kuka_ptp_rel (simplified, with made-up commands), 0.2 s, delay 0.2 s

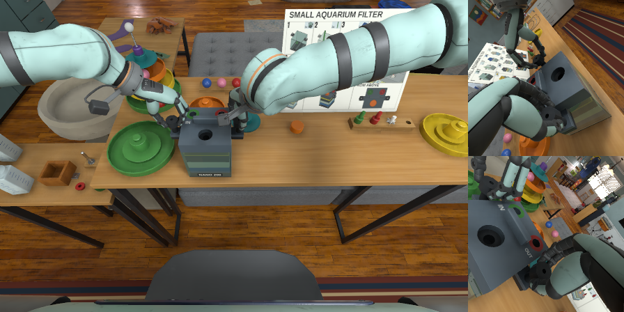R joints 100 44 -93 119 78 -76 111, 432 -10 170, 1 0 -100, 95 32 1, 22, tips 13 22 104, 20 56 105, 6 57 105. L joints 82 72 -82 112 124 -51 -14, 430 148 171, 0 0 -100, -25 97 0, 20, tips 17 -24 104, 20 -56 105, 5 -57 105. Torso joints 353. Base. Head 0 54. Camera 83 1 547, 55 0 -83, 0 -100 0

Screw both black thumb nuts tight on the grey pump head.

R: PTP_REL {A1 0.02, A2 -0.05, A3 0.00, A4 -0.02, A5 0.03, A6 -0.04, A7 0.04}
R: GRIP(7.1)
L: PTP_REL {A1 -0.02, A2 0.05, A3 0.00, A4 0.02, A5 0.03, A6 0.01, A7 -0.06}
L: GRIP(3.8)
L: SET_thumb({thumb_x -1.4, thumb_y -0.5, thumb_z 0.8})
L: SET_index({index_x 0.8, index_y -1.2, index_z 0.5})
